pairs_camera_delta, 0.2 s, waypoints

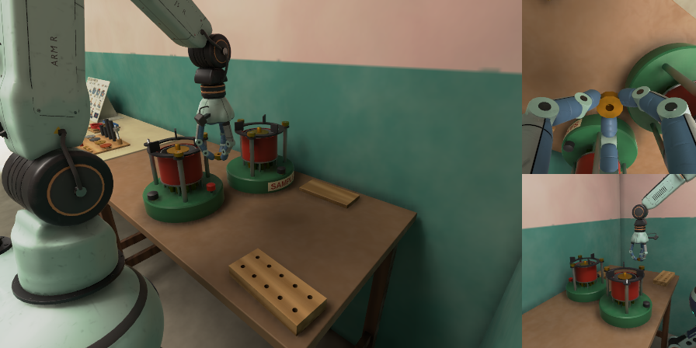R -111 -54 775, 3 90 43, -73 -27 63, 21, tips 0 -18 146, 17 9 146, -16 9 146. Base. Camera 506, -2 -90 -43

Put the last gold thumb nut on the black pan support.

position x=-44 y=-23 z=+21 rotation rx=-0.2 ry=-8.1 rz=-3.3 grip=-15 thumb thumb_x=+0 thumb_y=+12 thumb_z=-5 index index_x=-16 index_y=-10 index_z=-9 middle middle_x=+13 middle_y=-7 middle_z=-7 | base forward=+0 left=+0 turn_left=+0.0
